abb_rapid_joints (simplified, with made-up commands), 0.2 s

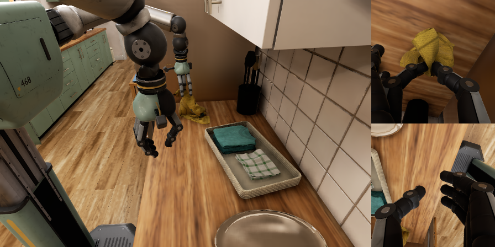R joints 127 32 -120 119 -67 23 -25, 459 -143 1215, 0 1 -100, -94 -33 0, 23, tips 0 -21 145, 23 19 147, 0 19 146, -23 19 146. L joints 113 62 -129 89 -71 11 39, 518 477 1095, 0 0 -100, -24 97 0, 1, tips 0 5 145, 23 -78 145, 0 -13 146, -23 -78 145. Torso joints 922. Base. Camera 524 -529 1524, 0 84 -55, 100 -3 -4
T_ROB_R: MoveAbsJ [126.8,31.5,-119.6,119.3,-66.7,22.6,-24.7], v10, fine, tool0;
T_ROB_R: g_MoveTo 22.7;
T_ROB_R: Set_thumb [0.0,-21.1,145.0];
T_ROB_R: Set_index [23.0,19.1,146.6];
T_ROB_R: Set_middle [0.0,19.3,146.5];
T_ROB_R: Set_ring [-23.0,19.0,146.5];
T_ROB_L: MoveAbsJ [112.9,62.1,-129.5,88.9,-71.1,11.0,38.9], v10, fine, tool0;
T_ROB_L: g_MoveTo 0.8;
T_ROB_L: Set_thumb [0.0,5.4,144.6];
T_ROB_L: Set_index [23.0,-78.4,144.6];
T_ROB_L: Set_middle [0.0,-13.1,145.5];
T_ROB_L: Set_ring [-23.0,-78.2,144.6];
Set_torso [922.0];
Set_base [0.0,0.0,0.0];

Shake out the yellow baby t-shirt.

T_ROB_R: MoveAbsJ [126.4,32.9,-119.6,119.6,-66.0,22.6,-24.9], v30, fine, tool0;
T_ROB_R: g_MoveTo 23.0;
T_ROB_R: Set_thumb [0.0,-21.7,144.7];
T_ROB_R: Set_index [23.0,19.4,146.1];
T_ROB_R: Set_middle [0.0,20.0,146.2];
T_ROB_R: Set_ring [-23.0,19.3,145.9];
T_ROB_L: MoveAbsJ [116.0,63.7,-128.8,91.2,-74.0,10.9,36.7], v150, fine, tool0;
T_ROB_L: g_MoveTo 0.0;
T_ROB_L: Set_thumb [0.0,-9.5,136.4];
T_ROB_L: Set_index [23.0,-78.0,144.8];
T_ROB_L: Set_middle [0.0,10.9,135.1];
T_ROB_L: Set_ring [-23.0,-77.9,144.8];
